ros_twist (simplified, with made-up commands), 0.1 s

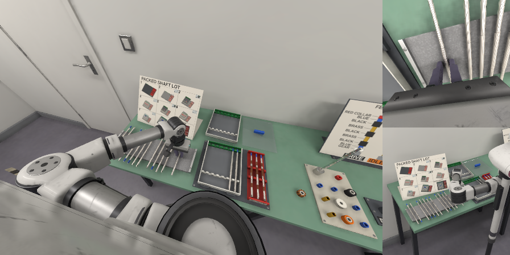R 560 179 833, -1 0 -100, 0 100 0, 17. Base. Head 16 49. Camera 245 22 1445, 64 18 -75, 28 -96 0

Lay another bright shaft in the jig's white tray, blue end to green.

twist: {linear: {x: 0.000, y: 0.000, z: 0.000}, angular: {x: 0.00, y: 0.00, z: 0.00}}
gripper: {position: 0.017}
cmd_vel: {linear: {x: 0.000, y: 0.000}, angular: {z: 0.00}}
head: {pan: 0.00, tilt: 0.00}
